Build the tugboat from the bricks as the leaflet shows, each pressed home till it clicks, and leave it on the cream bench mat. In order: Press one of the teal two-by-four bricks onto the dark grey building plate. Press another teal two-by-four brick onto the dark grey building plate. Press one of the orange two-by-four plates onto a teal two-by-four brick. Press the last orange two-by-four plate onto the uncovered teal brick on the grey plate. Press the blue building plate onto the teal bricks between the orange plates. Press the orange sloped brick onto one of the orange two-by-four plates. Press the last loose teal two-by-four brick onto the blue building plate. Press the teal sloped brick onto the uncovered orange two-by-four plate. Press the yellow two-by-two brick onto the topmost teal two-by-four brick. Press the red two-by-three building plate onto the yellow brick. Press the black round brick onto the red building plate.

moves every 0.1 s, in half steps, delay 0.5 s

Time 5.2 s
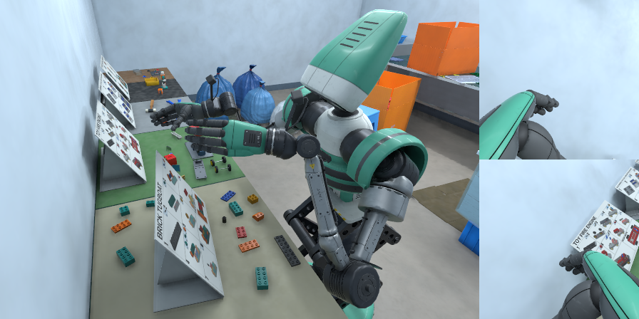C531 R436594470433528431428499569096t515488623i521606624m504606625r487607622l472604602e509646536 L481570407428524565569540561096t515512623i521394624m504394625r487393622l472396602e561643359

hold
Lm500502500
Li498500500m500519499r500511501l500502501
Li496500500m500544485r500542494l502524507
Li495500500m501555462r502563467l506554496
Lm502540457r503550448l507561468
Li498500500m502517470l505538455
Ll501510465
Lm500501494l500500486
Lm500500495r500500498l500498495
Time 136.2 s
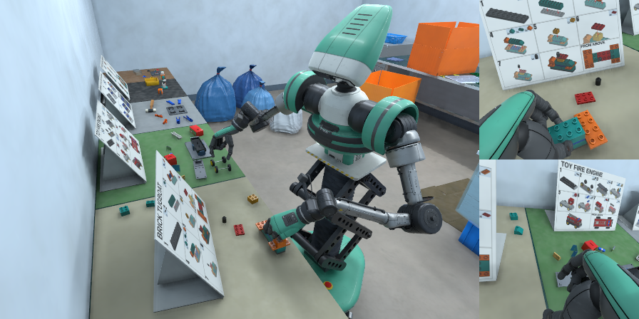C531 R478650512491594467404500527033t515514624i515580625m507543575r490540566l478539560e520648595 L525673430482588543593501537014t517474624i515434625m507455563r490457555l478458551e638655424

R429510469491488503500 L498498499t500501500i500499500
R416514463489488502500 Lt500501500i500498500
R410516458486486503500 L500492500t500502500i500498500
R405520458486486503500e483498472 L502476501t499509500i500492500m500501504r500502504l501502503
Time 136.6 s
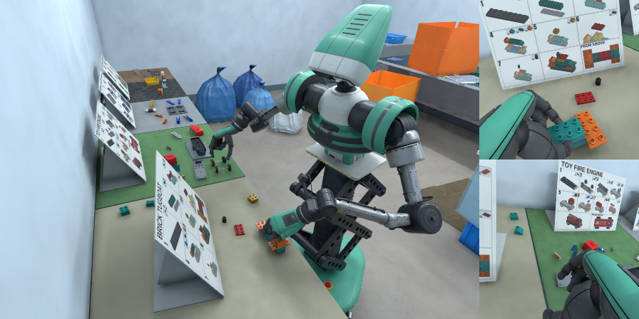C531 R475650511491594466403500526033t515514624i515580625m507543575r490540566l478539560e519648594 L525673430482588543593501537014t517474624i515433625m507455563r490457555l478458551e638655424

R405522458486486503500e481496468 L503456499t498510500i500490500m500500506l500501503
R404526460486486503500e480496462 L517444490503496499500m500500506r500502507l501502506
R405528458485486504500 L536438476506490502500t499503500m500500506r500500504l500501504
R405528458485486504500 L553434464511484502500m500501505r500500504
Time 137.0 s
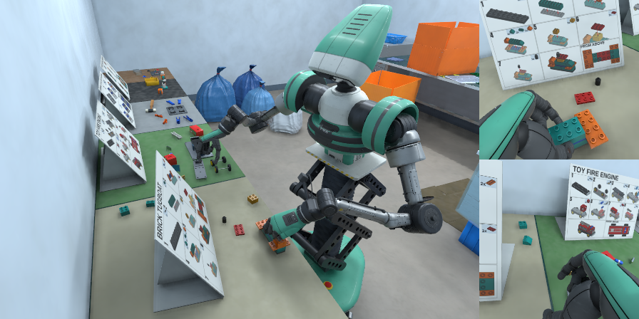C531 R458653503494591458401501516033t515514624i515580625m507543575r490540566l478539560e517648589 L525673430482588543593501537019t517477624i515430625m507455563r490457555l478458551e638655424

R407528459486486503500 L563430456512480503500l500500502
R410528461487488501500 L568430452511478505500m500500502r500500502
R415528465487488501500 L570430453511478505500r500500502
R429528469489490502500 L571432452511480505500l501500501
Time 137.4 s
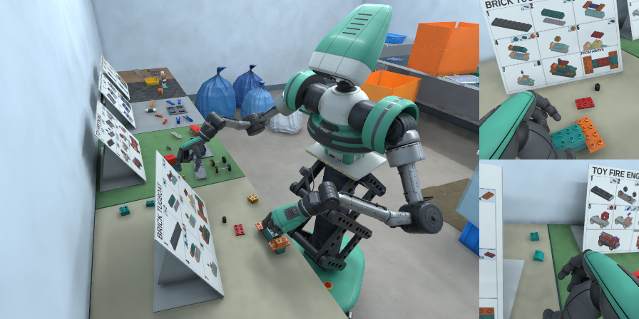C531 R441658494498587451400501506033t515514624i515580625m507543575r490540566l478539560e513647581 L527664429481588544592501539032t516486625i515421625m507456569r490459561l478460556e640652421

R444528476492494502500 L575438449513478506500r500501501
R462528484494496501500 L580448445512476508500e529516536
R477524492496498502500 L584464443510474507500e526524547
R489516495 L582502447504474505500
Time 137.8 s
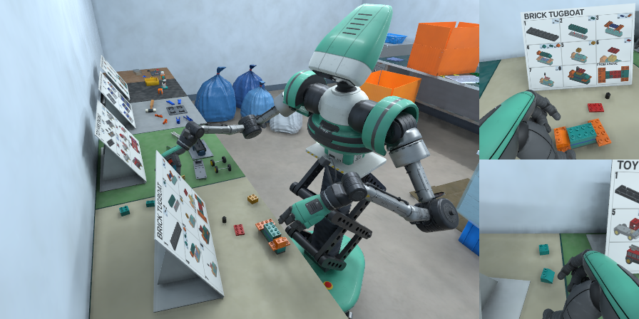C531 R423663485503582443400501496033t515514624i515580625m507543575r490540566l478539560e507644569 L540650420471584546586501552033t515487625i515420625m507457574r490459564l478460558e651649422

L578536449499476504500
L574554451497478501500
L568552452497478498500
L561536456499480494500
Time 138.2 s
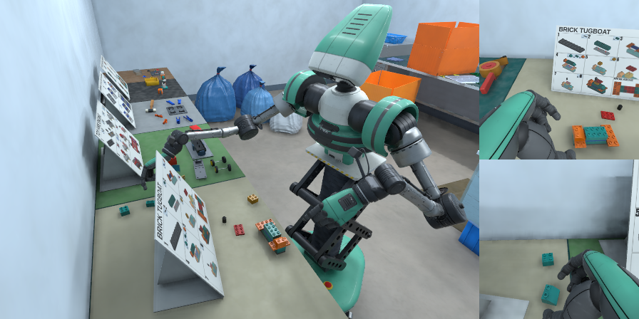C531 R413669481507579439400501490033t515514624i515580625m507543575r490540566l478539560e504640560 L555638409459578547576500565033t515486625i515420625m507456574r490460566l479460559e657651429

L553520461500484493500
L543510469500488493500
L532506478499492494500
L518502488499496497500
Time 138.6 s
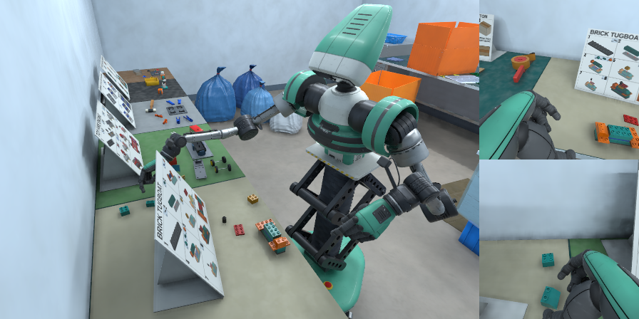C531 R412670480506579439400500490033t515514624i515580625m507543575r490540566l478539560e504640560 L572645397449577538562502578033t515486625i515420625m507456574r490460566l479460559e663657445

hold
hold
hold
R495512489500494500500
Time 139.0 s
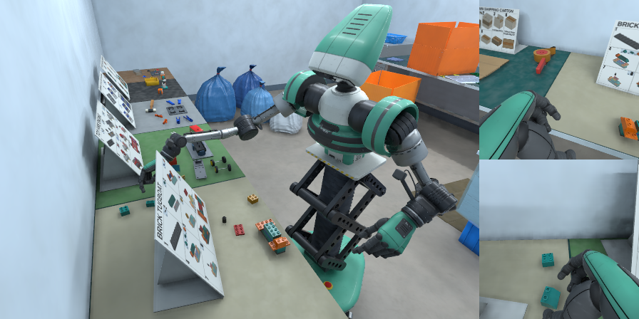C531 R412670480506579439400500490033t515514624i515580625m507543575r490540566l478539560e504640560 L581648390449580533554500584033t515486625i515420625m507456574r490460566l479460559e665657448

R490526479500490500500
R488538475500490500500
R491542482500492500500
R495536489
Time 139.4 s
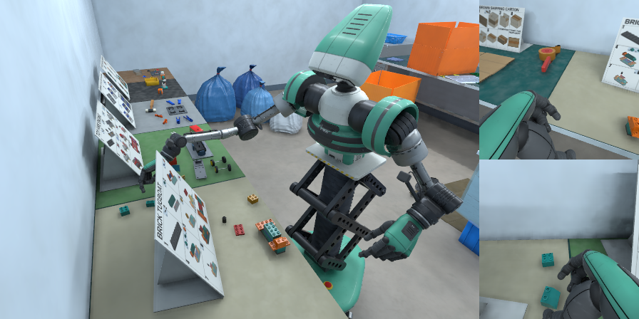C531 R412670480506579439400500490033t515514624i515580625m507543575r490540566l478539560e504640560 L581648390449580533554500584033t515486625i515420625m507456574r490460566l479460559e666657448

R499526497
R500514500
hold
hold
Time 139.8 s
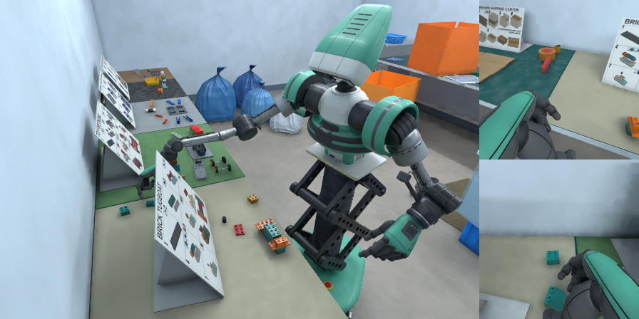C531 R410677476510579439401500483033t515514624i515580625m507543575r490540566l478539560e503637552 L581648390449580533554500584033t515486625i515420625m507456574r490460566l479460559e666657448

hold
Rt500505500i500495500
hold
Rt500505500i500495500
